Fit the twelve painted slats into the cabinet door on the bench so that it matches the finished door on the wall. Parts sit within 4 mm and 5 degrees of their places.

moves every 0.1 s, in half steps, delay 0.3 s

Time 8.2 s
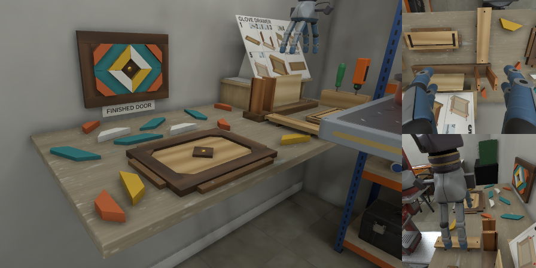C520 R584507496500600499424500435126t518426647i518574647m482574647r482426647e588391418

hold
R499506502
R497520505e493514508
R494538506e488528514
R495550504e485534514
R501548498e490532510
R505540496e493528505
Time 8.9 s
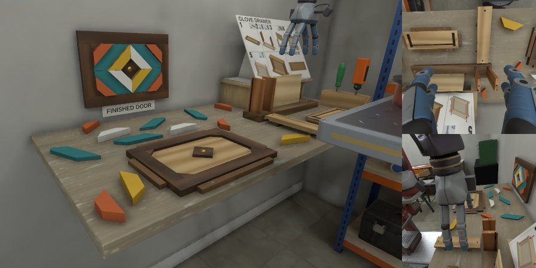C520 R584510496500600500424500435126t518426647i518574647m482574647r482426647e588392419

R505528496e493522500
R506510494
hold
hold
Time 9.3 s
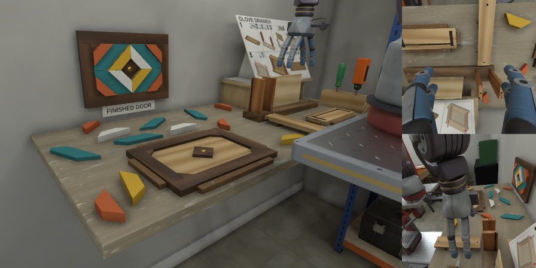C520 R584519496500600499424500435126t518426647i518574647m482574647r482426647e585398422

hold
hold
R493500500t500501500i500499500m500499500r500501500
R481500501500502500500t500505500i500495500m500495500r500505500
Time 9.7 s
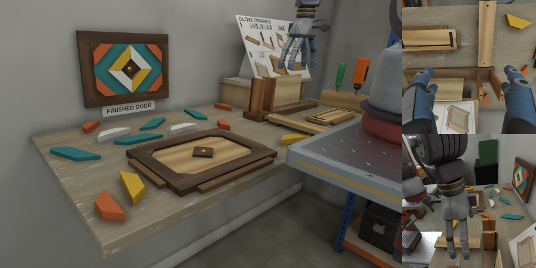C520 R584520496500600499424500435126t518426647i518574647m482574647r482426647e585399421

R452500500500504500500t500508500i500492500m500492500r500508500
R422500499500508500500t500510500i500490500m500490500r500510500
R389500501500510500500t500510500i500490500m500490500r500510500
R371500500500510500500t500508500i500489500m500489500r500511500
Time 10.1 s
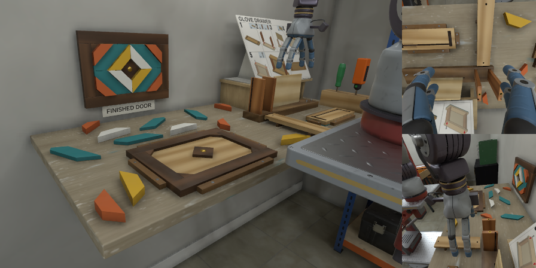C520 R582520496500600499423500436125t518429647i518570647m482570647r482430647e584399421

R358502499500512500500t500506500i500489500m500489500r500511500
R356504498502512501500t500505500i500489500m500489500r500511500
R355516499501512503500t500506500i500489500m500489500r500511500
R357532501499512502500t500507500i500489500m500489500r500511500
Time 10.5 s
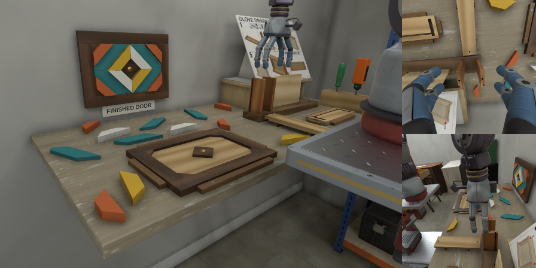C520 R559520496501600499419500441101t518441647i518558647m482558647r482442647e575400421

R357552500499512502500t500508500i500496500m500496500r500504500
R358566499502512501500t500508500i500496500m500496500r500504500
R363580497502512501500t500505500i500500499m500500499r500500499
R374588499501510503500i500489499m500489499r500511499
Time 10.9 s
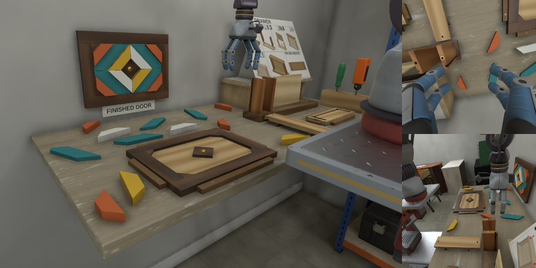C520 R531524496501600499414500449080t518449647i518545647m482545647r482455647e561406423

R403590500501508503500t500498500i500499500m500499500r500501500
R433586501501506503500t500501499
R467580502t500502500i500499500m500499500r500501500
R488570500t500504500i500502500m500502500r500498500
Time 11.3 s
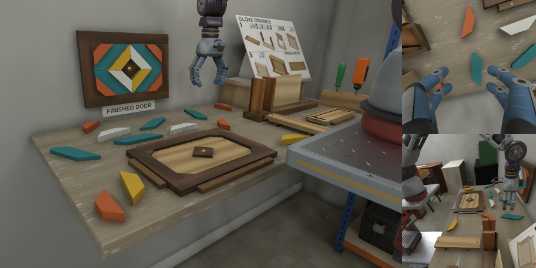C520 R504540495500600500411500455069t518455647i518540646m482540646r482460646e544419429

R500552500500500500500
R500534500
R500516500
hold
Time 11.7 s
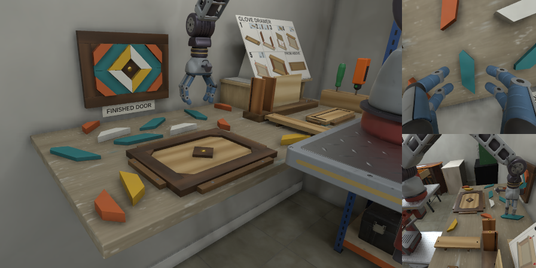C520 R498556495500600500410500457068t518457647i518540647m482540647r482460647e536431433

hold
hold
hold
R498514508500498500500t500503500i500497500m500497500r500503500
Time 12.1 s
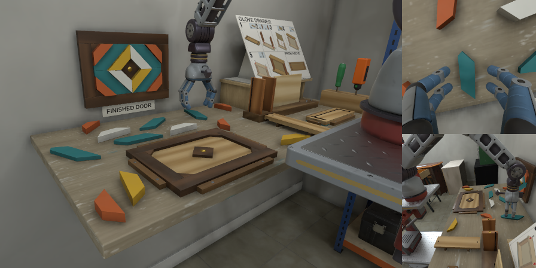C520 R498559495500600500410500457069t518457647i518542647m482542647r482458647e536434435

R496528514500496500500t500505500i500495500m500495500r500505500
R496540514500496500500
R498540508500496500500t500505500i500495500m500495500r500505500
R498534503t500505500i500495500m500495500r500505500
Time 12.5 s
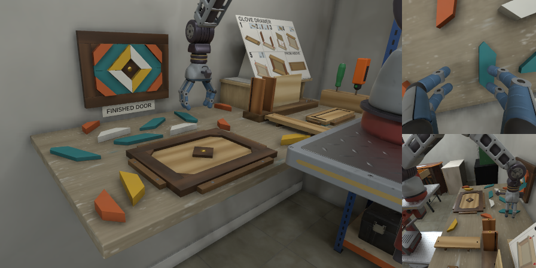C520 R497561497500600500410500456065t518460647i518540647m482540647r482460647e535437436

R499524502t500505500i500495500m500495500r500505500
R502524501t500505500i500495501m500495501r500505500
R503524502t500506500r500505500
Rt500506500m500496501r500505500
